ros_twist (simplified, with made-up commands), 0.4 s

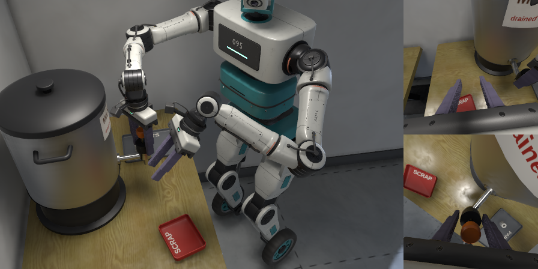R 525 -28 951, 0 0 -100, 10 -99 0, 61. L 580 139 1011, 59 -24 -77, -38 -93 0, 48. Base. Camera 954 859 1837, -46 -60 -66, -79 61 -1

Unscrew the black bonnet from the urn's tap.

right_twist: {linear: {x: 0.000, y: 0.000, z: 0.000}, angular: {x: 0.00, y: 0.00, z: -2.05}}
right_gripper: {position: 0.061}
left_twist: {linear: {x: 0.000, y: 0.000, z: 0.000}, angular: {x: 0.00, y: 0.00, z: 0.00}}
left_gripper: {position: 0.048}
cmd_vel: {linear: {x: 0.000, y: 0.000}, angular: {z: 0.000}}
